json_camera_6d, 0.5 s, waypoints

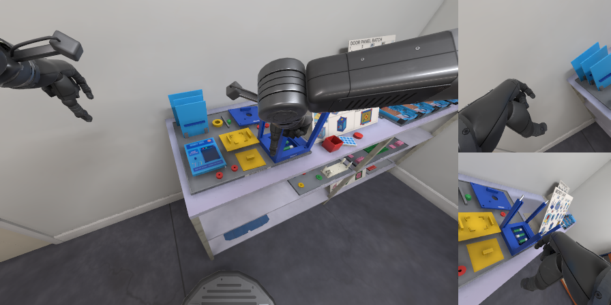R 144 -31 432, 9 66 75, 59 -64 49, 50, tips 15 2 125, 15 91 126, 6 44 74, -10 40 66, -21 39 60. L -347 -117 378, -9 48 87, 33 84 -43, 40, tips 15 -9 125, 15 -85 125, 6 -44 74, -10 -40 66, -21 -39 59. Base. Head 0 38. Camera 470, 0 -68 -73
{"right": {"position": [0.144, -0.031, 0.432], "rotation": [-0.805, -0.391, 0.446, 0.586, -0.642, 0.495], "gripper": 0.050, "thumb": [0.015, 0.002, 0.125], "index": [0.015, 0.091, 0.126], "middle": [0.006, 0.044, 0.074], "ring": [-0.010, 0.040, 0.066], "little": [-0.021, 0.039, 0.060]}, "left": {"position": [-0.347, -0.117, 0.378], "rotation": [0.941, -0.248, 0.233, 0.328, 0.841, -0.430], "gripper": 0.040, "thumb": [0.015, -0.009, 0.125], "index": [0.015, -0.085, 0.125], "middle": [0.006, -0.044, 0.074], "ring": [-0.010, -0.040, 0.066], "little": [-0.021, -0.039, 0.059]}, "base": [0.000, 0.000, 0.000], "head": [-0.001, 0.663]}

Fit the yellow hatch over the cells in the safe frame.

{"right": {"position": [0.097, -0.034, 0.490], "rotation": [-0.498, -0.569, 0.654, 0.861, -0.414, 0.295], "gripper": 0.032, "thumb": [0.015, 0.014, 0.124], "index": [0.015, 0.079, 0.125], "middle": [0.006, 0.044, 0.073], "ring": [-0.010, 0.040, 0.064], "little": [-0.021, 0.039, 0.059]}, "left": {"position": [-0.347, -0.117, 0.377], "rotation": [0.941, -0.248, 0.231, 0.327, 0.842, -0.430], "gripper": 0.040, "thumb": [0.015, -0.009, 0.125], "index": [0.015, -0.084, 0.125], "middle": [0.006, -0.044, 0.074], "ring": [-0.010, -0.040, 0.066], "little": [-0.021, -0.039, 0.060]}, "base": [0.000, 0.000, 0.000], "head": [-0.001, 0.663]}
